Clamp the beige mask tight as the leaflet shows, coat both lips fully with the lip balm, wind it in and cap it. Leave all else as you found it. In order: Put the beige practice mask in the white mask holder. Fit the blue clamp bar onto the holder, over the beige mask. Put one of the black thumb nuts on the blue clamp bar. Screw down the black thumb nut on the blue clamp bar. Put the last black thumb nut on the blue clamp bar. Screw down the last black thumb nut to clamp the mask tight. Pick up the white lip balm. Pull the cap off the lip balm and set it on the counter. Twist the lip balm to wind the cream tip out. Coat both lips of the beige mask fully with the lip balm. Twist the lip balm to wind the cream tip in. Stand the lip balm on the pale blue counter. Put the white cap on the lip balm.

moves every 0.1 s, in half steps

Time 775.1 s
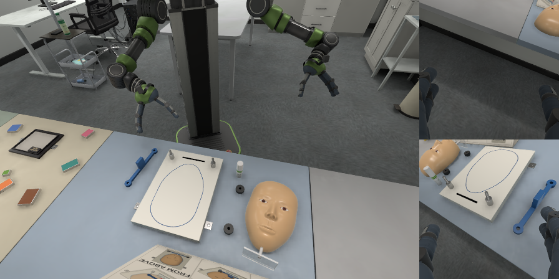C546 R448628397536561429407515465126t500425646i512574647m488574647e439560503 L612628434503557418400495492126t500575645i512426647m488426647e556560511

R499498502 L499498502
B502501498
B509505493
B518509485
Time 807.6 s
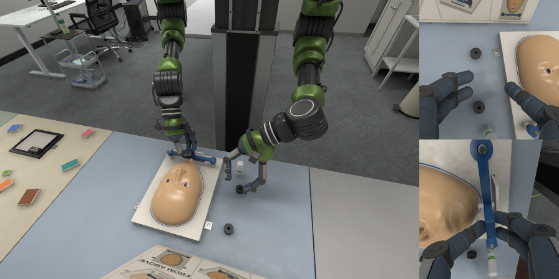C546 R480635366526596499526494596007t500489645i512513646m488513646e467555466 L518623326462585465414481547040t500529645i512472646m488472646e579559418

R499512502
R500510500
R502510501
hold
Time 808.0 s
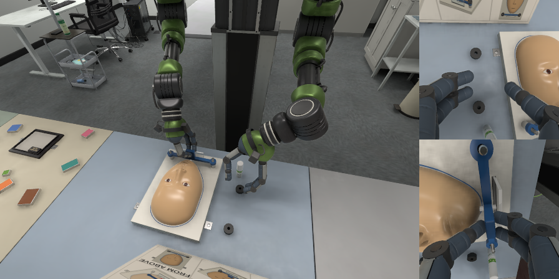C546 R480637366526596499526494596007t500489645i512512646m488513646e467555465 L518623326462585465414481547040t500529645i512472646m488472646e579559418

R500498503
hold
hold
hold
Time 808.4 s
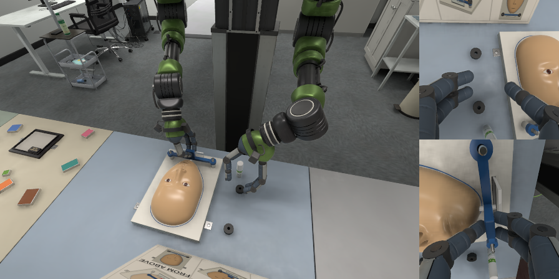C546 R480637366526596499526494596007t500489645i512512646m488513646e467555465 L518623326462585465414481547040t500529645i512472646m488472646e579560418

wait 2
R502500501t500510496i500490496m500491497
Rt500503499i500497499m500497499
Rt500499500i500501500m500501500
Rt500498500i500502500m500502500
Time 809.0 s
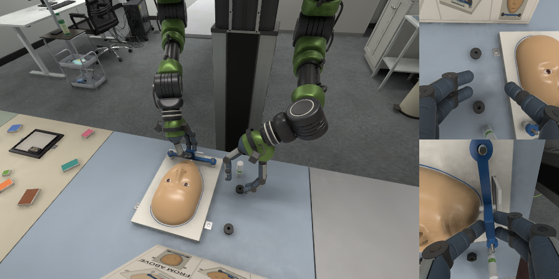C546 R480637366526596499526494596009t500488646i512513646m488513646e467555465 L518623326462585465414481547040t500529645i512472646m488472646e579559418

Rt500497500i500504500m500504500
Rt500495500i500505500m500505500
Rt500491500i500509501m500506500
Rt500493500i500511501m500504500
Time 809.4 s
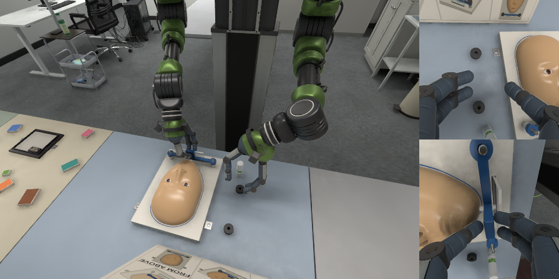C546 R480637366526596499526494596017t500482646i512515645m488518646e467555465 L518623326462585465414481547040t500529645i512472646m488472646e579559418

Rt500496500i500512502
Ri500511502
hold
Ri500498500
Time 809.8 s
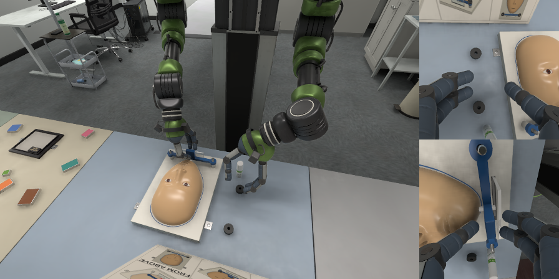C546 R480637366526596499526494596028t500478646i512526647m488520646e467555465 L518623326462585465414481547040t500529645i512472646m488472646e579560418

Ri500495500
hold
hold
Ri500498500
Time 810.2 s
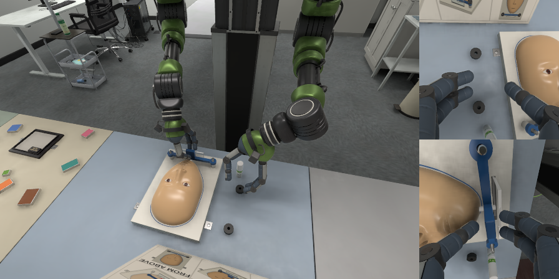C546 R480637366526596499526494596026t500478646i512522647m488520646e467555465 L518623326462585465414481547040t500529645i512472646m488472646e579559418

Rt500499500i500500499m500501500 Lt500502500i500498500m500499500
R499490502503506497500t500493500i500507500m500508500 L498510496499494502500
R495476503507512495500 L496526486498484506500
R487472502513526488500m500506500 L493548472495470512500
R480478504521544479500 L489566461494458516500
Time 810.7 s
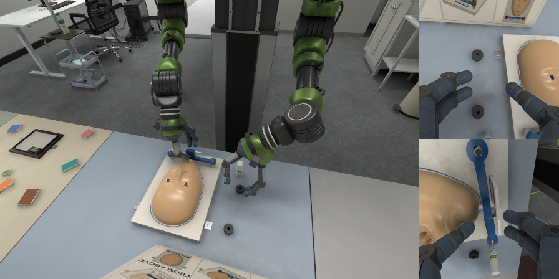C546 R480635366528596500530491595037t500473646i512526647m488527646e468555465 L518625325462585462412480543042t500530645i512470646m488471646e579560417

R472488502529562470500 L489576455493452517500
R466494502533576462500 L490576457494452513500
R463496499536584459500 L492566461495462509500
R462494498537590458500 L492554469498476506500
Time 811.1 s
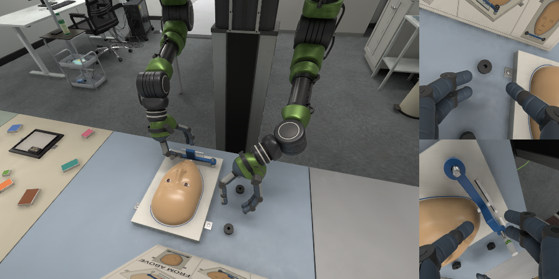C546 R475632367548588502560466572040t500471646i512528647m488528647e473557461 L516639316467580449406472518043t500531645i512470646m488471646e579560413

R460492497536590459500 L493536481
R459490496536592459500
R460490494534592461500 L498506499500498500500
R460488494533592460500
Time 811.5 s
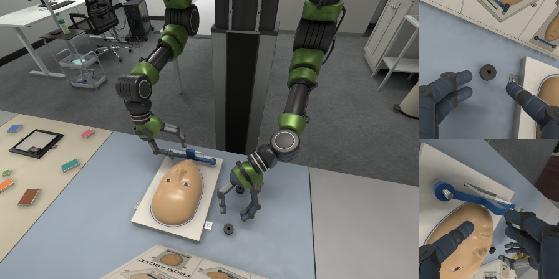C546 R468631365565575488575439525040t500471646i512528647m488528647e477558454 L515643313469579447405471513043t500531645i512470646m488471646e578561410

R460488494532592461500 L500498503
R461488495532590461500
R464490495530588463500
R469492496529584464500
